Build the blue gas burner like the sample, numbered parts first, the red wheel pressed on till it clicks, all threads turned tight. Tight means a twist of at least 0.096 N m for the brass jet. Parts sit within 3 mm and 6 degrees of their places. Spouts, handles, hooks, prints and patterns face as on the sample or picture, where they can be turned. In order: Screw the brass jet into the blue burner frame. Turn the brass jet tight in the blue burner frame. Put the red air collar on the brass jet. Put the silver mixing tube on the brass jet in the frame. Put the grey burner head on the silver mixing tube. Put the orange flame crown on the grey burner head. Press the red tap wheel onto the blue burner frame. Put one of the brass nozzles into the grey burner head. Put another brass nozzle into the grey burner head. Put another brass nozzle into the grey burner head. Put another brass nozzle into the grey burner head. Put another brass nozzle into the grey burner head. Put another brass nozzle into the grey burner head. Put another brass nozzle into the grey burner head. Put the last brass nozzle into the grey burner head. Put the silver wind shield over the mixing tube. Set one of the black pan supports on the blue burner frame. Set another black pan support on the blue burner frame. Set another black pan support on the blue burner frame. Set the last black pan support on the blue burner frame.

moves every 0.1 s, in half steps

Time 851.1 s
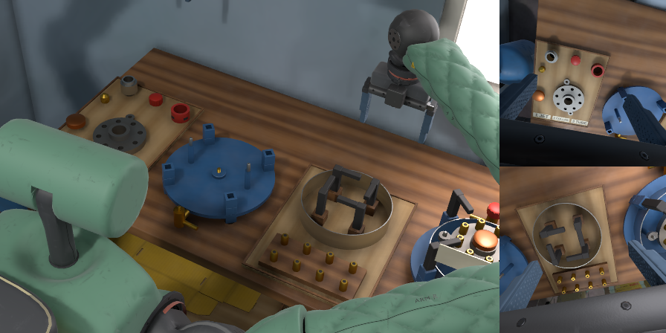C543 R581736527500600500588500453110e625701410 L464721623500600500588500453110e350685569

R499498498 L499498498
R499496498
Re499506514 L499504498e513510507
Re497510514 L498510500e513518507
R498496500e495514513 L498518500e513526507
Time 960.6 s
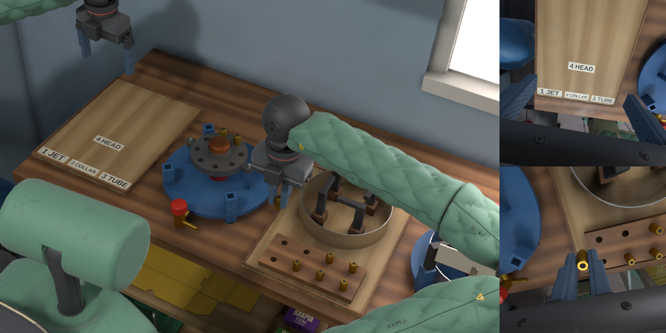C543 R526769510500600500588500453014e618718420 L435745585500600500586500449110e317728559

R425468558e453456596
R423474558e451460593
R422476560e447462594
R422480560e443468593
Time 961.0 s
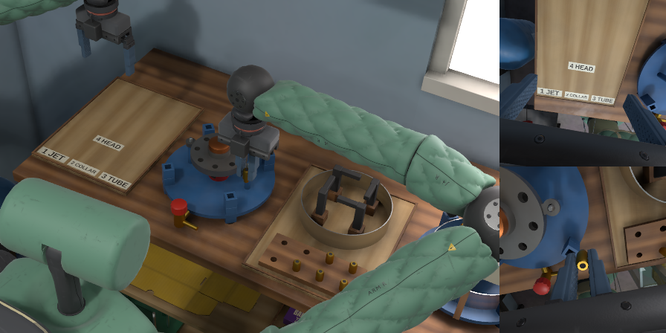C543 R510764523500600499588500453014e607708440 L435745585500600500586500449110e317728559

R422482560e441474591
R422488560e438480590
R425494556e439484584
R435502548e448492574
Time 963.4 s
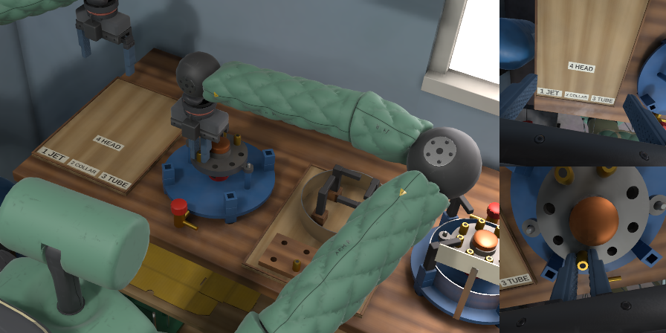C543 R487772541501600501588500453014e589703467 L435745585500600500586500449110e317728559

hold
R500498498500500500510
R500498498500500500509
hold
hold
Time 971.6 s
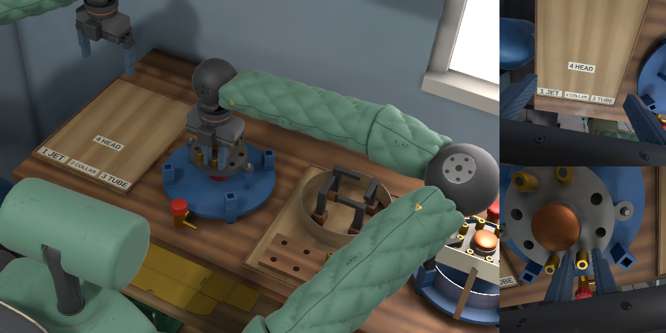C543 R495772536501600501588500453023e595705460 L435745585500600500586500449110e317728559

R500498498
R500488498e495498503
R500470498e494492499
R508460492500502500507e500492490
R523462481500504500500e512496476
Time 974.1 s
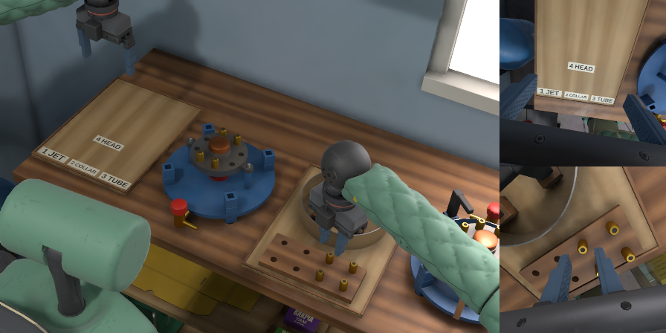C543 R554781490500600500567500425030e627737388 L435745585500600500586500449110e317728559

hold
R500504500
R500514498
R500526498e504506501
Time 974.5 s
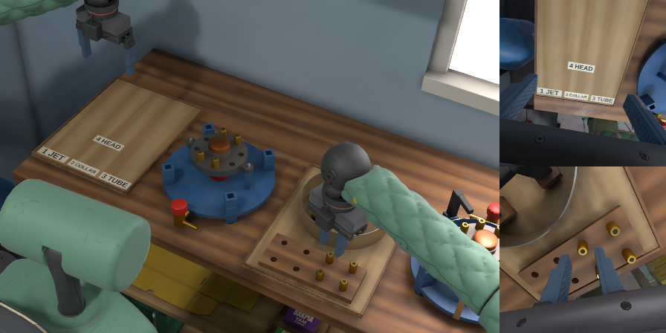C543 R554782490500600500567500425030e627738388 L435745585500600500586500449110e317728559

R500536498e505512503
R499534498e505512505
R499528498e505510503
R499514498
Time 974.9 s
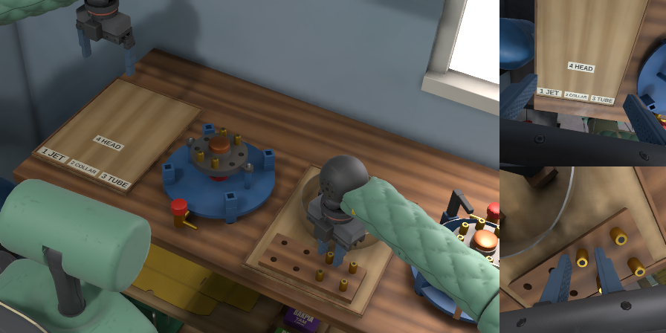C543 R554790490500600500567500425030e628740388 L435745585500600500586500449110e317728559

R498504500
hold
hold
R500496498502500500470
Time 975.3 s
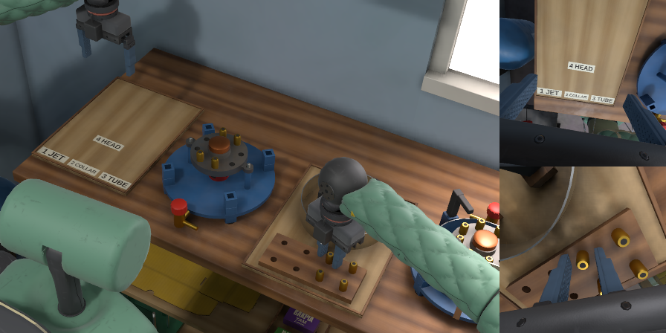C543 R554791490500600500567500425030e628740388 L435745585500600500586500449110e317728559

hold
hold
hold
R498488500
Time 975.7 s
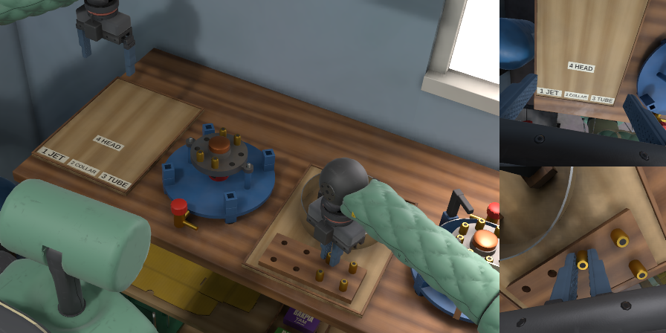C543 R554791490500600500567500425014e628740387 L435745585500600500586500449110e317728559

R499472498
R493456503
R485442511500502500500
R469434526500504500500e485448548
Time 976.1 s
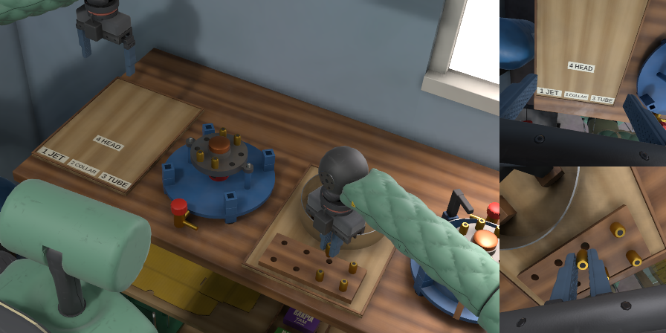C543 R553783491500600501566500425014e627737389 L435745585500600500586500449110e317728559

R449434541500506500500e478430569
R436436553500508500500e471426586
R429442557500508500500e467428595
R429450557500506500500e466436593
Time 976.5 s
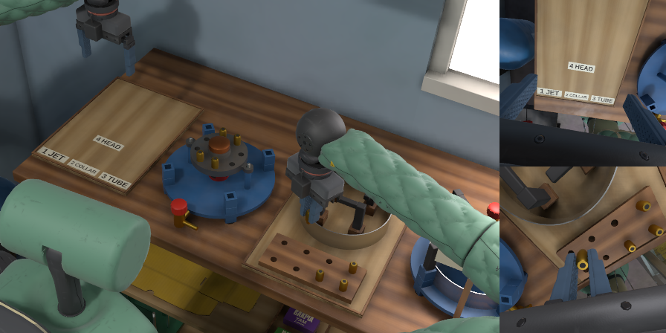C543 R541770502500600500562500422014e621721405 L435745585500600500586500449110e317728559

R426454559500508500500e459436593
R426460559501508502500e456444590
R424460562502508500500e451446593
R424466562500508500500e449452593
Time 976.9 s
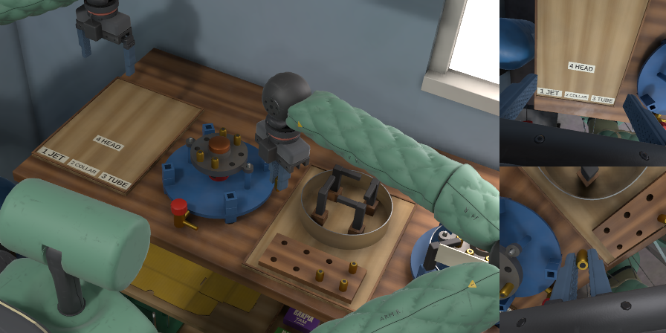C543 R525761515500600500558500418014e612708423 L435745585500600500586500449110e317728559

R423468564500508500500e443454593
R424474562502508500500e444462588
R423476564502508500500e440464589
R424484562502508500500e438470586
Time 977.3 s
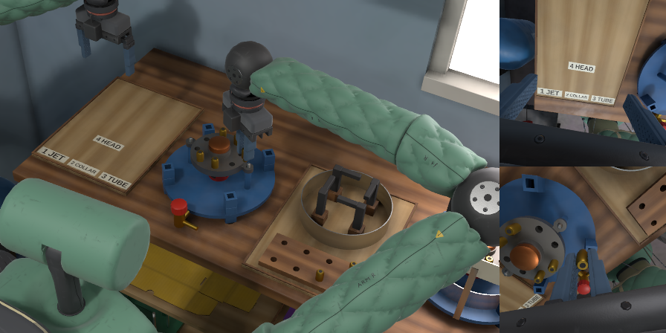C543 R509756529501600500553499415014e599698442 L435745585500600500586500449110e317728559

R421490564501508502500e436476588
R421500564502508500500e434484589
R423512564502508500500e434492589
R436530555502506500500e444502579
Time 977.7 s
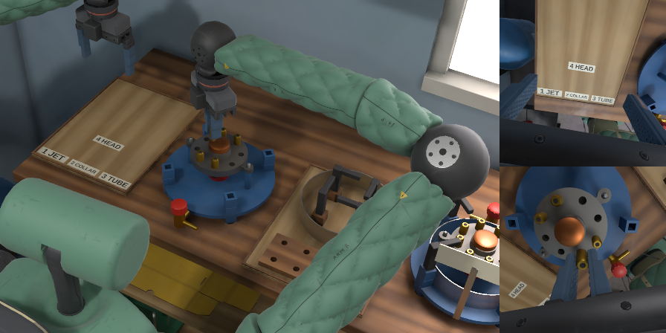C543 R492756544500600500548500412014e585693459 L434745585500600500586500449110e317728559

R454544538500504500500e462510565
R473546520501504502500e479516546
R490536506
R500522498
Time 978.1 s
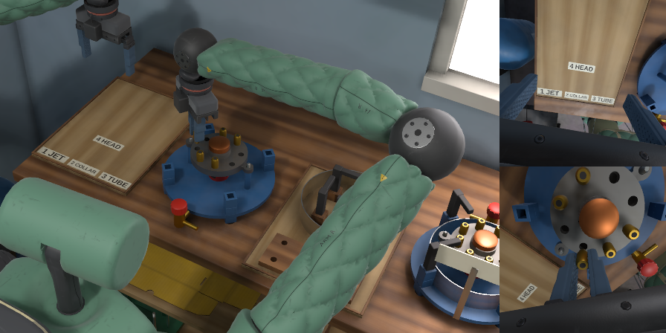C543 R485765550500600500545500411014e580694468 L435745585500600500586500449110e318728559

R501506496500500500500
hold
R500496498
hold
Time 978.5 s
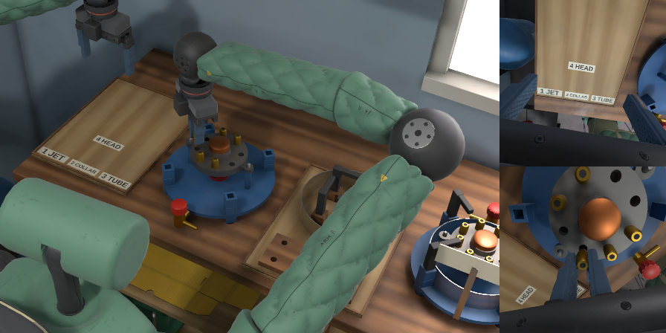C543 R485766550500600500545500411014e580695468 L434745585500600500586500449110e317728559

hold
hold
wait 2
R501498496
R503502497500500498500
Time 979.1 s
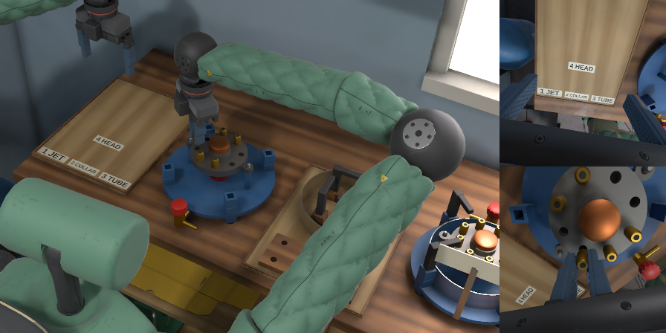C543 R485767550500600500545500411014e580695468 L435745585500600500586500449110e318728559

R502506499
R500508498
R500508498
R501506496
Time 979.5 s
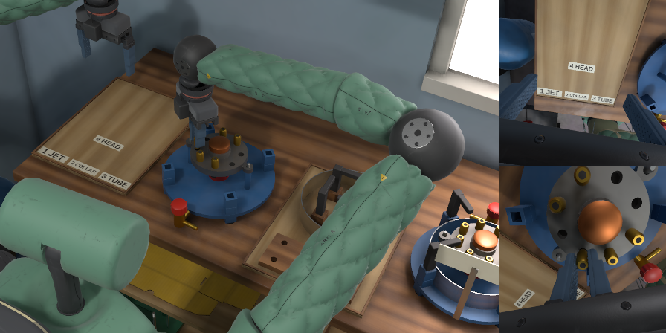C543 R485769550501600500545500411014e580695469 L435745585500600500586500449110e318728559

R501506496
R500506498
R500508498
R500508498
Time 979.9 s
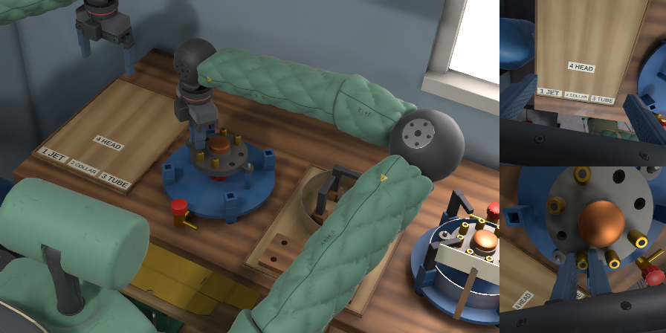C543 R485771550501600500545500411014e581696469 L435745585500600500586500449110e318728559

R501506496
hold
hold
R501498496500500500510
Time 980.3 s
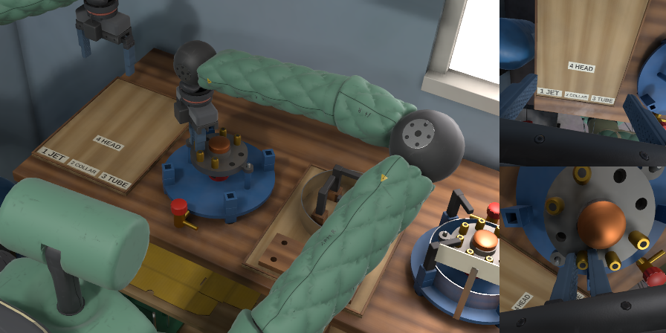C543 R485771550501600500545500411014e581696470 L435745585500600500586500449110e318728559

R500498498500500500509
hold
hold
R501488496
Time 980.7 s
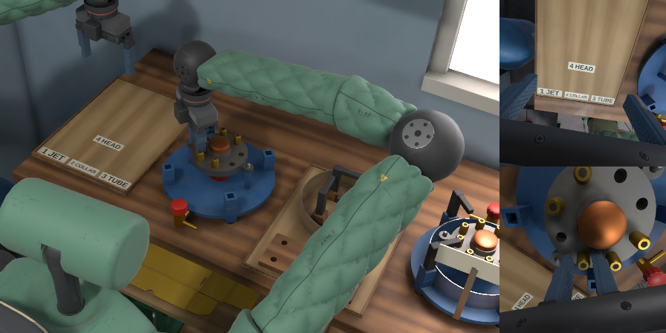C543 R485771550501600500545500411023e581696470 L435745585500600500586500449110e318728559

R501470496e494492499
R509458488500500500507
R523456473
R542464452
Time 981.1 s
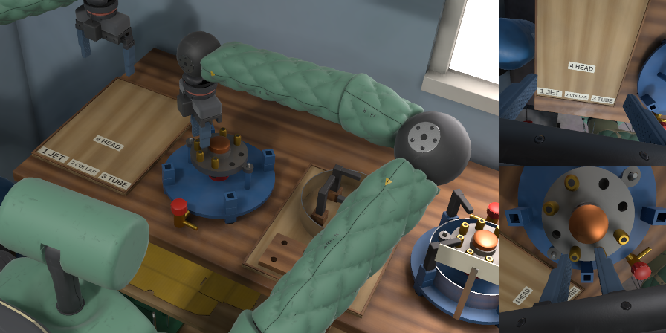C543 R488764546501600500545500411030e582694465 L434745585501600500586500449110e318728559

R561476432e553506434
R572488421e559512424
R576494415e565518417
R575500417e565526419
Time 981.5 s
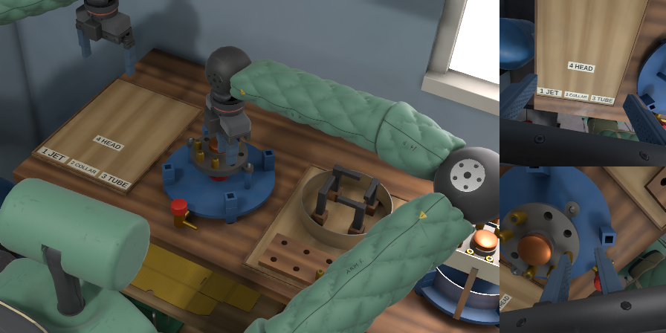C543 R503762530500600501545500411030e595696447 L435745585500600500586500449110e318728559

R573504419e563532418
R575506417500500500500e562538412
R573510417e558542413
R576514415e557548409
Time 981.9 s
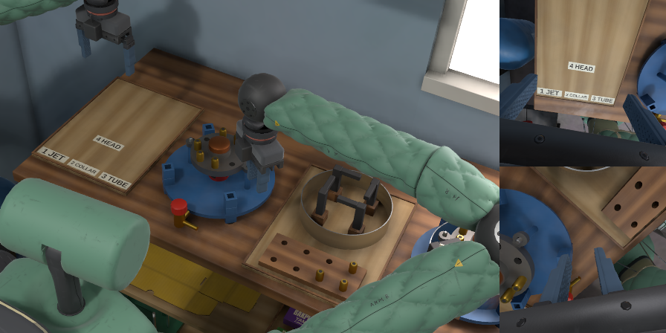C543 R519764512500600501545501411030e608703427 L435745585501600500586500449110e317728559

R575516417e553554408
R573518419e549558407
R573522419e545566404
R570526420e539570404
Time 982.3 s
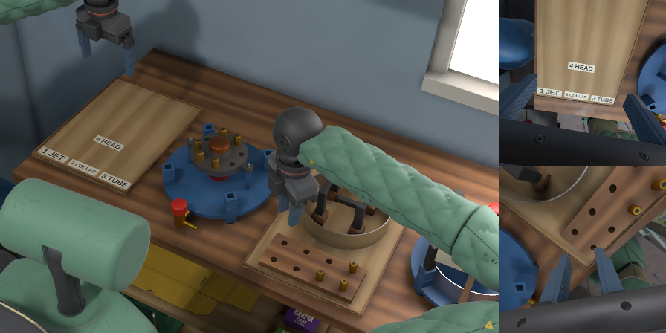C543 R534769495500600501545501411030e618715405 L435745585501600500586500449110e317728559

R572530421e536578402
R565534427e529576410
R554540439e523572427
R539540456e516558448
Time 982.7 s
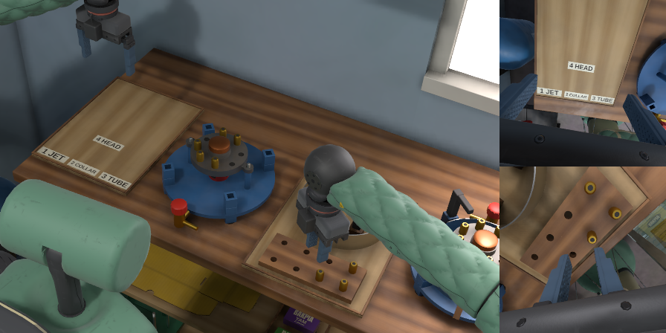C543 R547777481500600501545501411030e624731384 L435745585500600500586500449110e317728559

R520532476e510536476
R507520489e503514495
hold
hold
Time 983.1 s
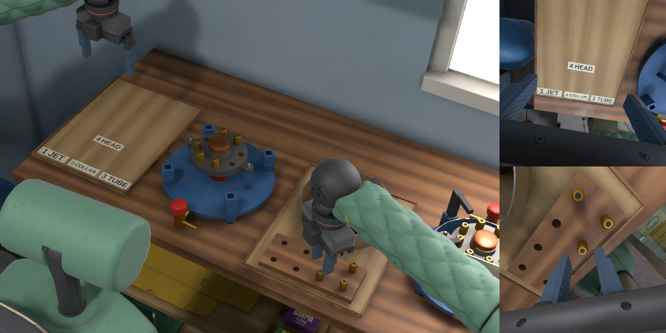C543 R549781479500600500545500411030e625736379 L435745585500600500586500449110e317728559

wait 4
R498498500
hold
R498498500
hold
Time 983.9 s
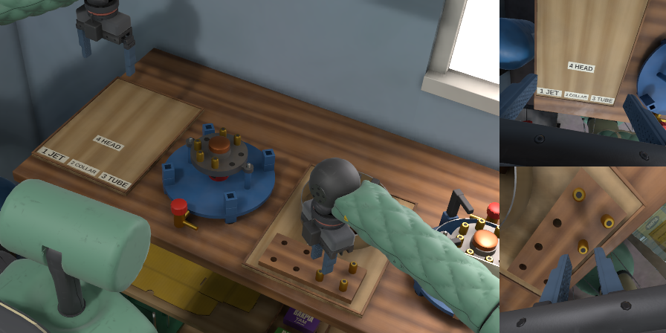C543 R549781479500600500545500411030e625736380 L435745585500600500586500449110e317728559

hold
R499510498
R499522498
R500534498
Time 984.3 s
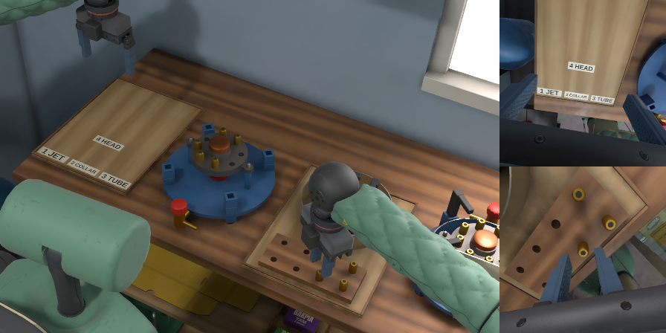C543 R548784479500600500545500411030e626737380 L435745585500600500586500449110e317728559

R500538498
R500532498
R500520500
R498508500
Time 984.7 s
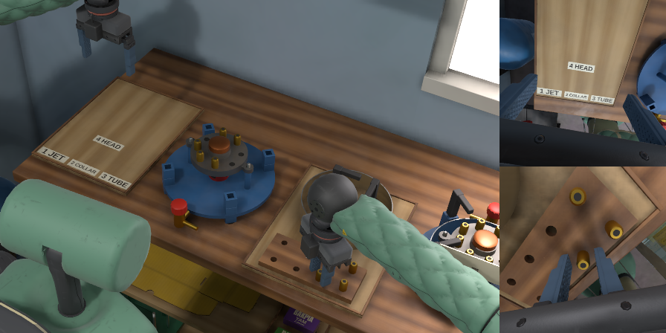C543 R549791479500600500545500411030e627740381 L435745585500600500586500449110e317728559

R499500498
hold
R499498498500500500470
hold
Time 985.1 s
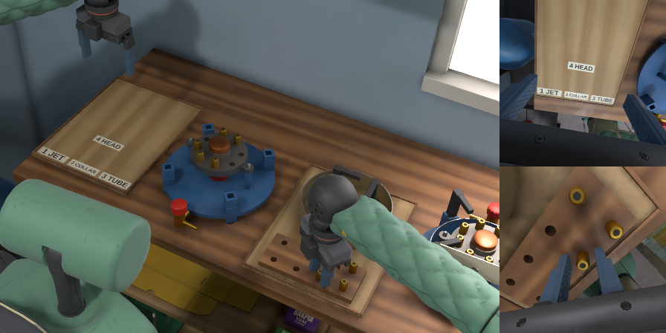C543 R549791479500600500545500411030e627740380 L435745585500600500586500449110e317728559

hold
hold
hold
hold
R500494500
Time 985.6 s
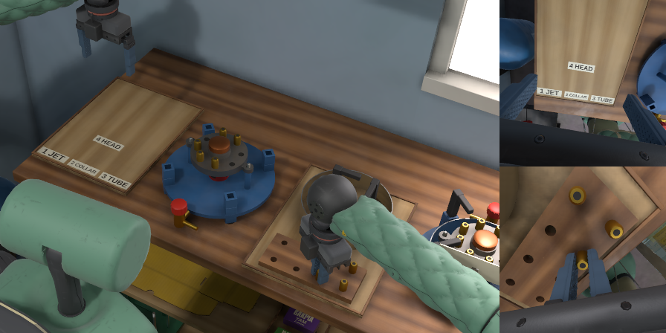C543 R549791479500600500545500411015e627740381 L435745585500600500586500449110e317728559

R500480500
R498462500e495480505
R491446510e492466517
R481438526e489452538
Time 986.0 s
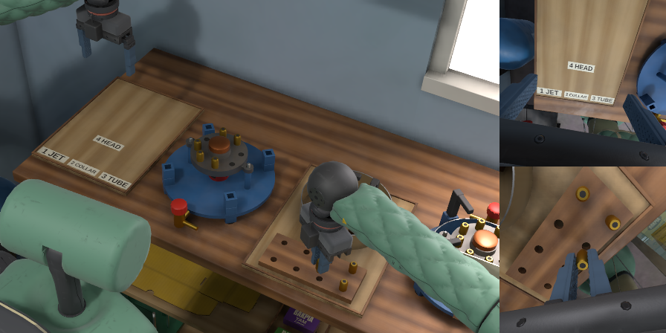C543 R548782481500600500545500411015e626736381 L435745584500600500586500449110e317728559

R470440548e484438566
R457440568e479426590
R448448580e473426605
R447458584e469434606
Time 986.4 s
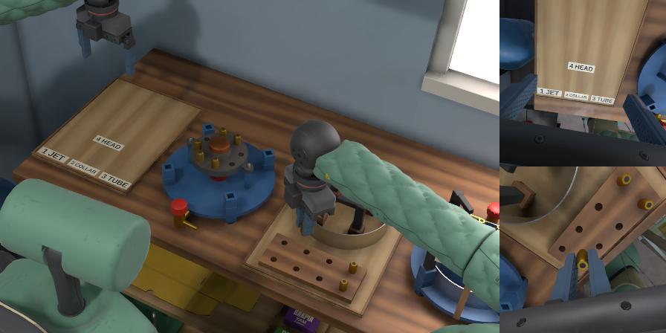C543 R539771496501600500545500411015e621722398 L435745585500600500586500449110e317728559

R447464586e464440607
R447470584e463448602
R447474586e459454601
R446476588e457460603
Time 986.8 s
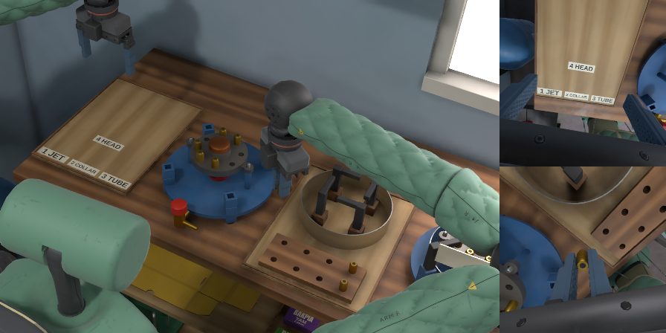C543 R527765515501600500545499411015e613709419 L435745585500600500586500449110e317728559

R446480588e455468602
R447484586e454474600
R447488586e452480598
R447492586e448484599
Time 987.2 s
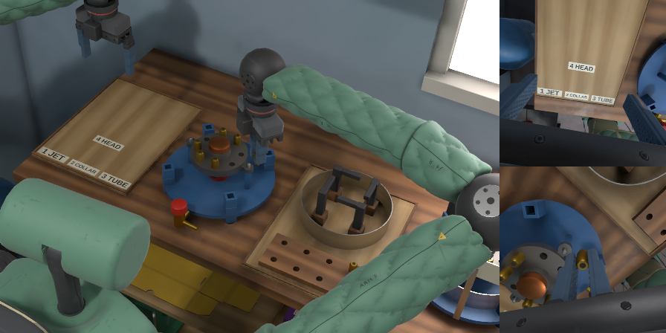C543 R516763535500600500545499411015e603702440 L435745585500600500586500449110e317728559

R453502575e455492586
R463508561e463500571
R477516538e478508550
R490518514e493512529
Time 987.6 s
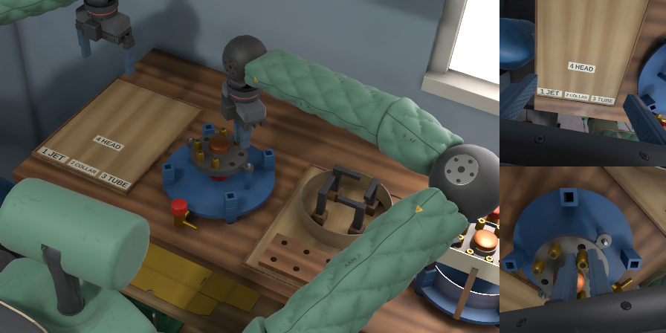C543 R509766546501600500545500411015e595700454 L435745585500600500586500449110e318728559

Re498508516
R500500498
R500498498
hold
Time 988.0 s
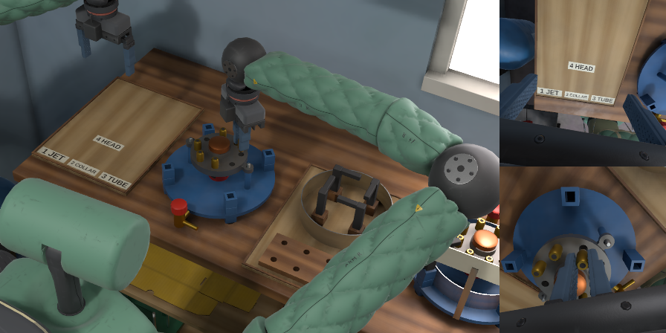C543 R509767546500600500545500411015e595701455 L435745585500600500586500449110e317728559

hold
hold
R503496497
R503496495
hold
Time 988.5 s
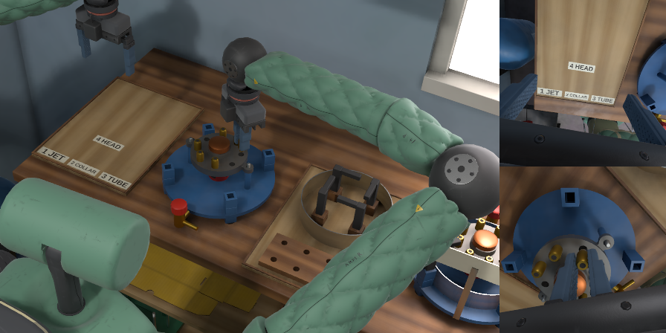C543 R509766546500600500545500411015e595701454 L435745585500600500586500449110e317728559

hold
hold
R500500498
R500504498
R500506498
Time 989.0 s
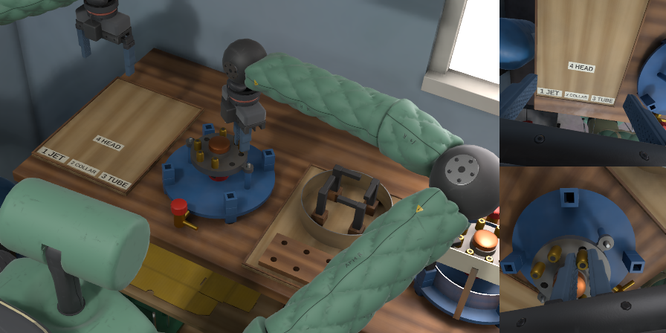C543 R509767546500600500545500411015e595701455 L435745585500600500586500449110e317728559

R500506498
R501508496500500498500
R501508496
R499508498
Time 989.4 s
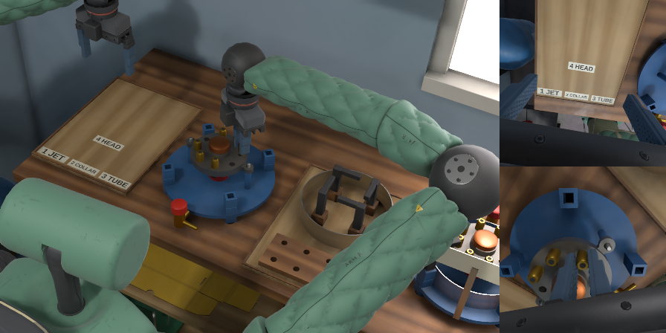C543 R509769546501600500545500411015e595702455 L435745585500600500586500449110e317728559

R499506498
R501508496
R501508496
hold
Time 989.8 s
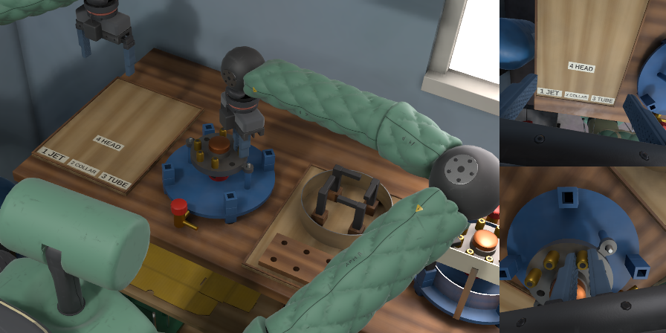C543 R509772546501600500545500411015e596702456 L435745585500600500586500449110e317728559

R500500498
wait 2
R500498498502500500510
R500498498502500500509
hold
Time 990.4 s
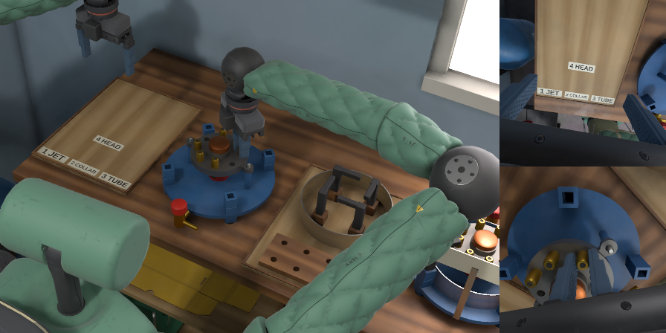C543 R509772546501600501545500411023e596703456 L435745585500600500586500449110e317728559

hold
hold
hold
R501488496
R501470496e494492501
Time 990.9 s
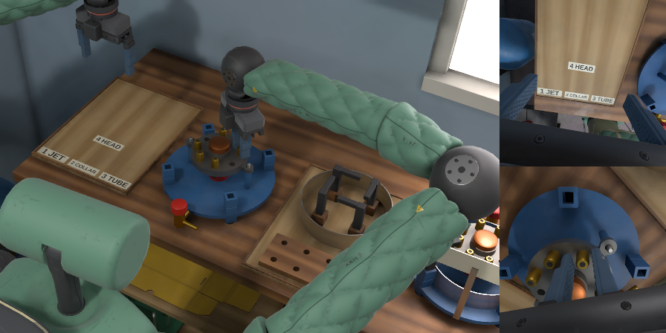C543 R509770546501600501545500411024e596702456 L435745585500600500586500449110e317728559

R509460488500498500507e498490489
R523462473e512498474
R544472453500494500500e533512454
R563482435500490500500e548522435
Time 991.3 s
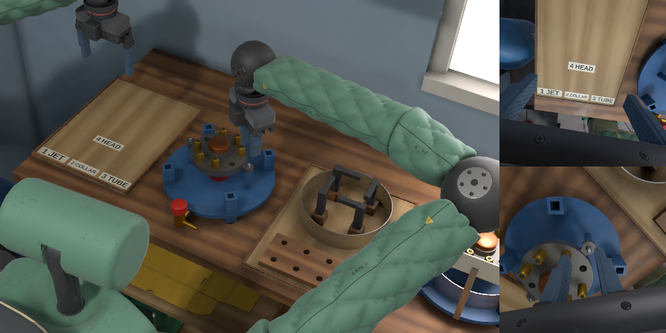C543 R515764539501600501548500412031e599701448 L435745585501600500586500449110e318728559

R572492421500490502500e556532421
R575500417500488502500e557540417
R576502415498486500500e556544412
R576506415498486500500e552548412
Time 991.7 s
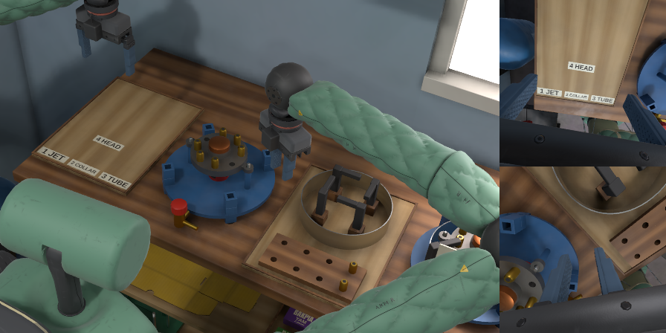C543 R531764522500600501556500417031e611708428 L435745585500600500586500449110e317728559

R575510419498486500500e548552411
R575512419500486500500e544556410
R575516419500486500500e541562407
R575518417498486500500e540568403
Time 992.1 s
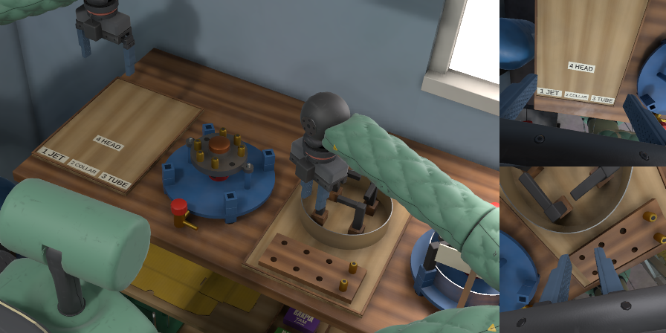C543 R547768505500600501565501424031e621720406 L435745585501600500586500449110e317728559

R575524417498488500500e531572405
R573528419498488500500e527574404
R564534429500488500500e520574414
R556540439500490500500e513568429
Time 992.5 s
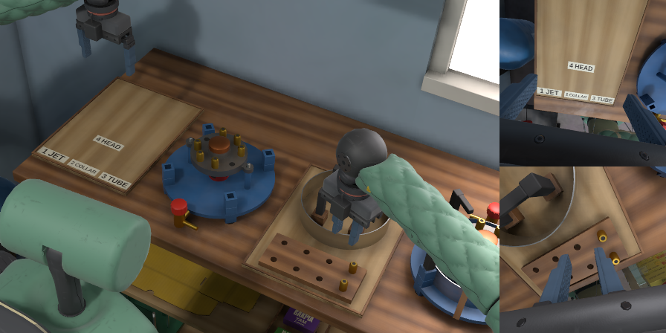C543 R561774488500600501571501430031e626736384 L435745585500600500586500449110e317728559

R539540456498494500500
R520532476498496500500
R506520491
hold
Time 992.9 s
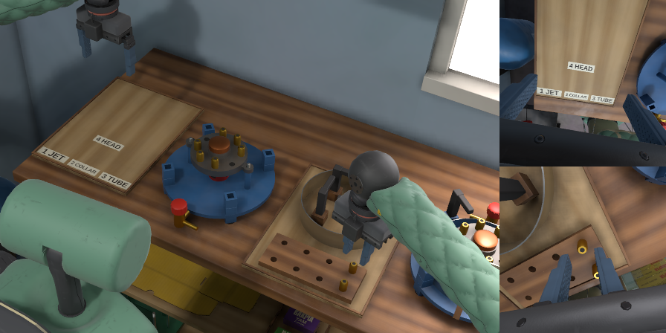C543 R566781484500600500573500432031e627745376 L435745585500600500586500449110e317728559

hold
hold
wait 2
R496498499
hold
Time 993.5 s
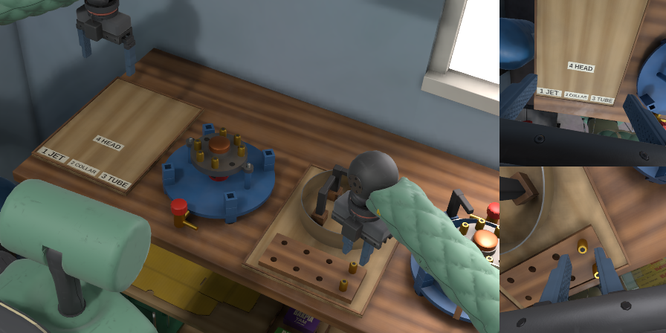C543 R565781484500600500573500431031e627744376 L435745585500600500586500449110e317728559

hold
hold
R500508500
R500520500
R500534500
